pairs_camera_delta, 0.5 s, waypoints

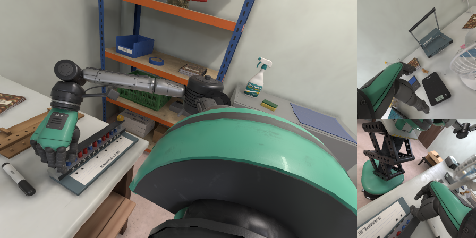R -281 111 423, -21 82 54, 3 55 -83, 8, tips 17 33 123, 15 68 126, 7 43 74, -10 40 66, -21 39 59. L -478 94 -164, -22 81 55, 92 35 -14, 96, tips 15 12 123, 21 -106 124, 4 -106 125, -13 -107 122, -28 -104 102. Base. Head -72 30. Camera 1223, 22 -81 -55

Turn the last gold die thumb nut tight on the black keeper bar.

R: position x=-23 y=-13 z=+12 rotation rx=-0.1 ry=+0.1 rz=-0.1 grip=+7 thumb thumb_x=-3 thumb_y=-7 thumb_z=+1 index index_x=+0 index_y=+0 index_z=+0 middle middle_x=+0 middle_y=+0 middle_z=+0 ring ring_x=+0 ring_y=+0 ring_z=+0 little little_x=+0 little_y=+0 little_z=+0 | L: position x=-1 y=+0 z=+1 rotation rx=-0.1 ry=+0.0 rz=+0.0 | base forward=+0 left=+0 turn_left=+0.0 | head pan=+0.1 tilt=+0.0
